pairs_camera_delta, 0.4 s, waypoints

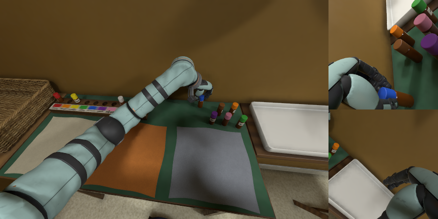R 428 25 225, 5 65 76, 19 -75 63, 81, tips 13 -10 103, 18 89 104, 3 90 105. L 162 -49 569, 7 53 85, -93 34 -14, 15, tips 13 -24 104, 17 -52 105, 3 -52 106. Base. Head 12 34. Camera 468, -5 -65 -76

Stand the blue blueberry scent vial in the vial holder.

R: position x=+0 y=+0 z=+0 | L: position x=-10 y=-41 z=-50 grip=-15 thumb thumb_x=+0 thumb_y=-11 thumb_z=-3 index index_x=+0 index_y=+7 index_z=-2 middle middle_x=+0 middle_y=+6 middle_z=-2 | base forward=+0 left=+0 turn_left=+0.0
